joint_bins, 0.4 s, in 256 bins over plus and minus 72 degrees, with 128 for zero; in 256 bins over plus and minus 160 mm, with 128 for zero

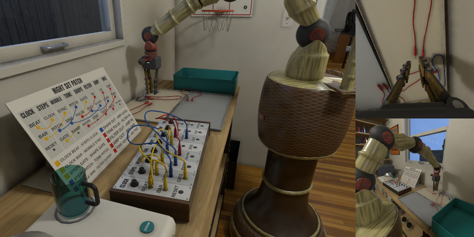R joints 17 34 47 43 0 56 105, 726 -211 921, 0 0 -100, 85 -53 0, 24. Torso joints 288. Base. Camera 687 1012 1318, -7 -90 -42, -100 8 0

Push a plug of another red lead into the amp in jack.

127 130 127 127 128 128 130 46 128 128 128 128
